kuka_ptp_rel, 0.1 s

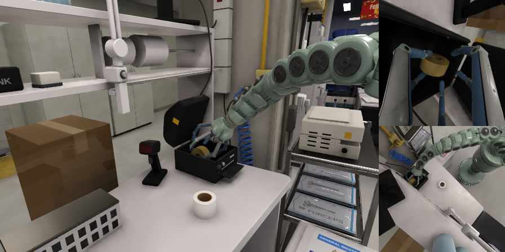R joints 8 27 -7 9 -130 -11 147, 806 171 939, 53 44 -72, 83 -9 56, 85, tips 0 -49 192, 47 -15 192, 29 39 192, -29 39 192, -47 -15 192. Torso joints 228. Camera -64 380 1331, 94 -17 -31, -19 -98 -3

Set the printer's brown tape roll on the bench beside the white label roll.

PTP_REL {A1 -0.73, A2 0.43, A3 0.48, A4 -0.38, A5 -0.87, A6 -0.07, A7 0.49}
GRIP(85.8)
